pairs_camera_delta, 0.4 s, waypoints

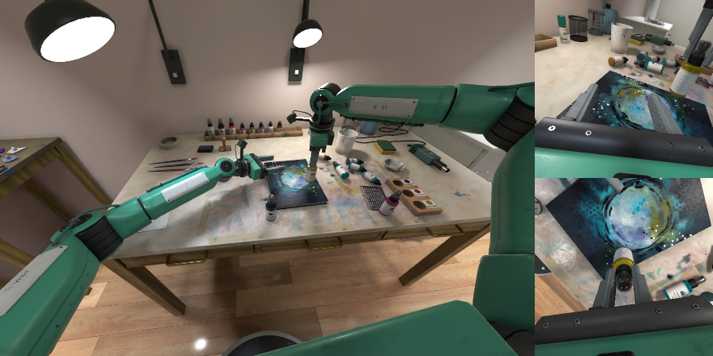R 160 -58 623, 0 76 65, 20 -64 74, 22. L 33 -60 710, 88 -16 45, 46 57 -68, 72. Base. Camera 501, 0 -75 -66

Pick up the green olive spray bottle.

R: position x=-64 y=-48 z=+53 rotation rx=+0.4 ry=+1.6 rz=+1.3 grip=-22 | L: position x=+0 y=+0 z=+0 | base forward=+0 left=+0 turn_left=+0.0
